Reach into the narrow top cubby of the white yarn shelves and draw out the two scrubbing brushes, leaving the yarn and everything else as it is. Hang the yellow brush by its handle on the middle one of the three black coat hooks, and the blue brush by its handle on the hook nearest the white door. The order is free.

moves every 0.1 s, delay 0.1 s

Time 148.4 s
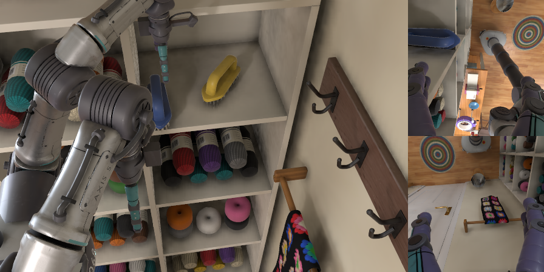C549 R478625329501600501485500599083t500450596i508549597m492549597e456611286 L482631410500600500515500401083t500550596i508451597m492451597e445612376

hold
R501500495500500499500 L501504502502498501500t500496500i500504500m500504500
R504501488500500498500 L503510504505496504500t500493500i500507500m500507500
R506502482501500498500 L505517506509494506500t500490500i500510500m500510500
R508502479501500497500 L507521508512492508500t500489500i500511500m500511500
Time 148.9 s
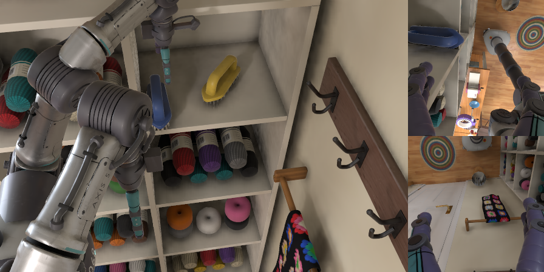C549 R479625325503600501485499599083t500450596i508549597m492549597e456610282 L483635412495600507520508402075t500544596i508457597m492457597e447613373

R508501479500500497500 L508524509513490509500t500490500i500511500m500511500
R506501481500500497500 L508524510513490509500t500492500i500511500m500511500
R504501488 L507524511513490508500t500494500i500511500m500511500
L507523511514490508500t500495500i500510500m500510500
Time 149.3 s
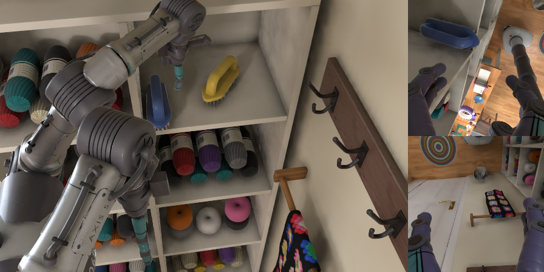C549 R482626317507600502485499599083t500450596i508549597m492549597e456611275 L486644415482596522530527408055t500534596i508468597m492468597e453616370

R500500499 L506523510514491509500t500495500i500505500m500505500
L506522509514491509500t500493500i500504500m500504500
L506521508514491509500t500502500
L505520508514491509500t500493499i500510498m500510498
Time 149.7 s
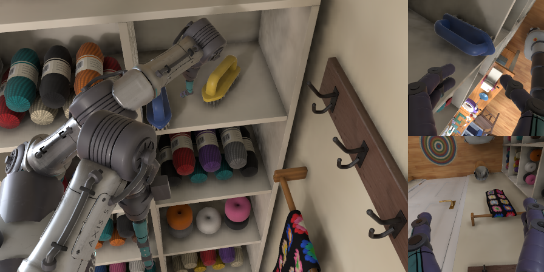C549 R482626317507600501485500599083t500450596i508549597m492549597e456611274 L489655420463585539538552423041t500528597i508476597m492476597e463625367

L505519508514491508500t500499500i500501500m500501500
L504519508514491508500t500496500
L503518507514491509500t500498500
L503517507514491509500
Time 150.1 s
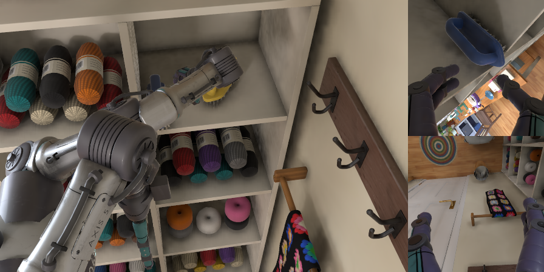C549 R482626317507600501485500599083t500450596i508549597m492549597e456611274 L490663424448570549539571441037t500525596i508478597m492478597e470635367

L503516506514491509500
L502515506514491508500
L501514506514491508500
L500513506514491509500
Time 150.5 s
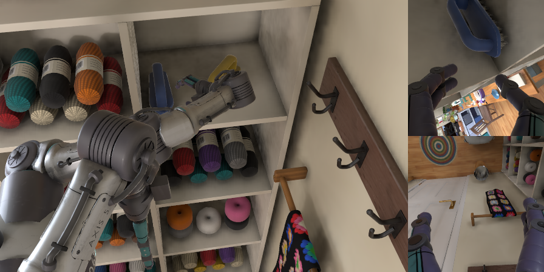C549 R482626317507600501485500599083t500450596i508549597m492549597e456611274 L491668426435554553537584460036t500524596i508477597m492477597e475643369

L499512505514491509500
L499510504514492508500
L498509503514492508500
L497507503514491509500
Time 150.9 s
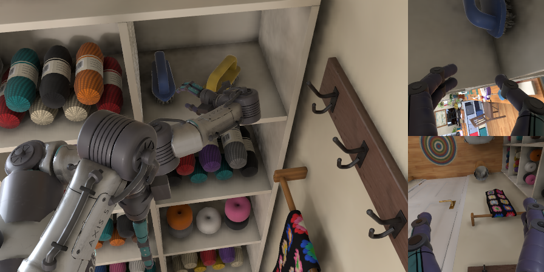C549 R482626317507600501485500599083t500450596i508549597m492549597e456611274 L491673428422534553529594483036t500524596i508477597m492477597e478653373

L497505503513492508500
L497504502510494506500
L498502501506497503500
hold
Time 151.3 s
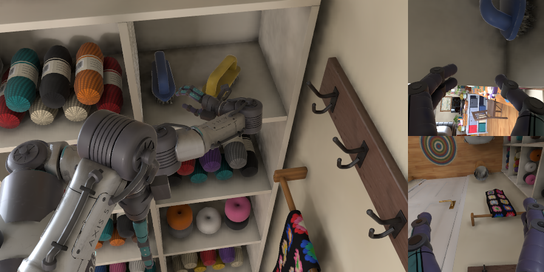C549 R482626317507600501485500599083t500450596i508549597m492549597e456611274 L489675429414516549520598501036t500524596i508477597m492477597e479662379

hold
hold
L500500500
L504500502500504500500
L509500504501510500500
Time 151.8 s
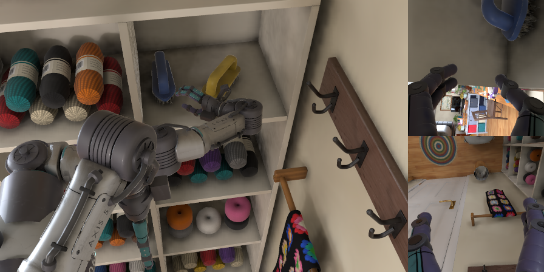C549 R482626317507600501485500599083t500450596i508549597m492549597e456611274 L489675429414516549519598502036t500524596i508477597m492477597e479662379

L514500505501515500500
L517499506501518499500
L520499507501519499500
L522499508501519499500
